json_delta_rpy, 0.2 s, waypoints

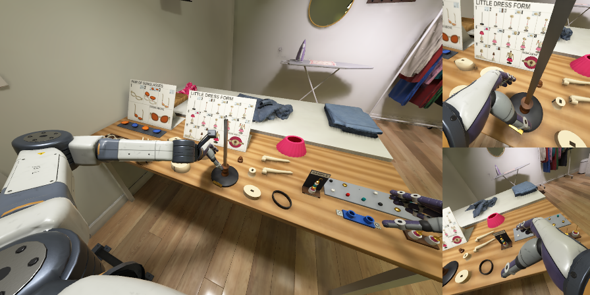R 479 -292 215, 35 74 -57, 91 -43 0, 96, tips 15 -12 123, 21 106 124, 4 106 125, -13 107 122, -28 104 102. L 556 234 121, 33 -50 -80, -81 -59 4, 96, tips 15 12 123, 21 -106 124, 4 -106 125, -13 -106 122, -28 -104 103. Base. Head 23 39. Camera 128 34 573, 71 31 -63, 40 -92 0

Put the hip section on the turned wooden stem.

{"right": {"position": {"x": 0.2, "y": 0.4, "z": 0.5}, "rotation": {"roll": 0.0, "pitch": 0.1, "yaw": 0.2}}, "left": {"position": {"x": 2.5, "y": 6.5, "z": 2.0}, "thumb": {"thumb_x": 0.1, "thumb_y": 0.1, "thumb_z": 0.0}, "index": {"index_x": -0.1, "index_y": -0.1, "index_z": 0.0}, "middle": {"middle_x": -0.1, "middle_y": -0.2, "middle_z": 0.0}, "ring": {"ring_x": 0.1, "ring_y": -0.3, "ring_z": -0.1}, "little": {"little_x": 0.0, "little_y": -0.7, "little_z": -0.8}}}
